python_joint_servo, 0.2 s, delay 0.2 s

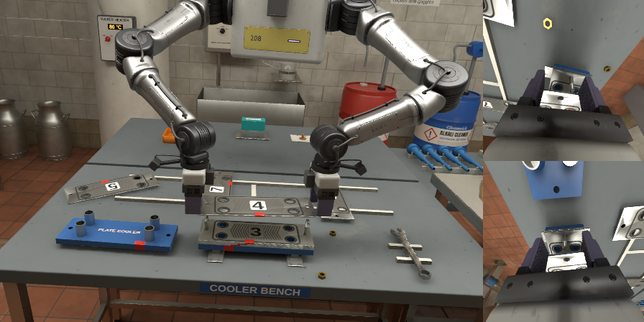R joints 71 21 -108 76 76 -63 -45, 545 -108 125, 1 -2 -100, -96 -29 -1, 59. L joints 60 42 -97 100 63 -70 -8, 447 205 124, -2 2 -100, 95 30 -2, 59. Torso joints 573. Base. Camera 1349 185 606, -90 -20 -39, -23 97 5
right.servo_j([1.242, 0.364, -1.887, 1.326, 1.330, -1.096, -0.793])
right.gripper.move(0.059)
left.servo_j([1.047, 0.726, -1.685, 1.740, 1.092, -1.229, -0.144])
left.gripper.move(0.059)
torso.move(0.573)
base.move(0.000, 0.000, 0.000)

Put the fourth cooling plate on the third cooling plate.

right.servo_j([1.233, 0.352, -1.867, 1.314, 1.344, -1.098, -0.726])
left.servo_j([1.069, 0.695, -1.673, 1.658, 1.124, -1.202, -0.278])
